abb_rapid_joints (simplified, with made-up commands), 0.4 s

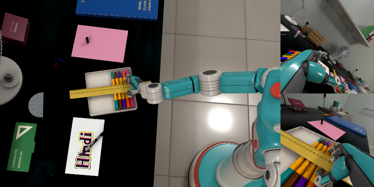R joints 64 12 -40 47 -6 -68 118, 549 -187 780, 58 12 -81, 21 -98 0, 30, tips 10 3 72, 10 58 73, 4 29 46, -7 27 40, -14 27 37. L joints 15 29 41 125 86 -64 74, 345 236 1006, 42 -89 17, -91 -41 11, 63, tips 10 8 81, 14 -69 82, 3 -70 83, -8 -70 80, -19 -69 68. Torso joints 253. Camera 483 373 2136, 1 -37 -93, -100 -7 2
T_ROB_R: MoveAbsJ [64.0,11.9,-40.2,47.3,-6.4,-68.3,117.9], v10, fine, tool0;
T_ROB_R: g_MoveTo 30.3;
T_ROB_R: Set_thumb [9.9,3.1,72.0];
T_ROB_R: Set_index [9.8,57.5,72.5];
T_ROB_R: Set_middle [3.9,29.2,45.5];
T_ROB_R: Set_ring [-6.6,27.3,39.7];
T_ROB_R: Set_little [-14.4,26.7,36.7];
T_ROB_L: MoveAbsJ [14.6,28.6,41.0,125.4,86.0,-64.4,73.8], v10, fine, tool0;
T_ROB_L: g_MoveTo 63.4;
T_ROB_L: Set_thumb [9.9,7.6,81.4];
T_ROB_L: Set_index [13.9,-69.4,82.1];
T_ROB_L: Set_middle [2.6,-69.7,82.7];
T_ROB_L: Set_ring [-8.3,-70.2,80.2];
T_ROB_L: Set_little [-18.6,-68.6,67.6];
Set_torso [253.0];

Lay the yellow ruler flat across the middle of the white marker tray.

T_ROB_R: MoveAbsJ [63.2,14.7,-39.1,55.8,-4.8,-72.4,115.0], v100, fine, tool0;
T_ROB_R: g_MoveTo 36.7;
T_ROB_R: Set_thumb [10.9,-2.6,76.2];
T_ROB_R: Set_index [9.8,64.9,76.7];
T_ROB_R: Set_middle [3.9,29.1,48.5];
T_ROB_R: Set_ring [-6.6,25.8,41.9];
T_ROB_R: Set_little [-13.9,25.9,40.0];
T_ROB_L: MoveAbsJ [14.6,28.6,41.0,125.5,86.0,-64.4,73.8], v10, fine, tool0;
